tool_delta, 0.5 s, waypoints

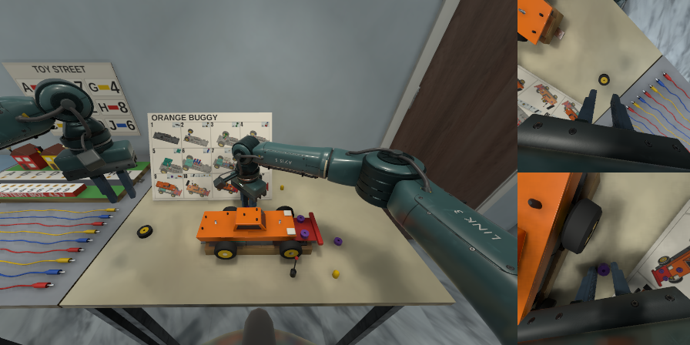R -33 416 400, -1 100 0, -69 -1 72, 26. L -320 274 302, 0 100 0, -90 0 -44, 27. Base. Head 0 35. Camera 434, 0 57 82, 100 0 0

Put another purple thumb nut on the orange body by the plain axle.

R499499486500499499484 L500499500 E501500
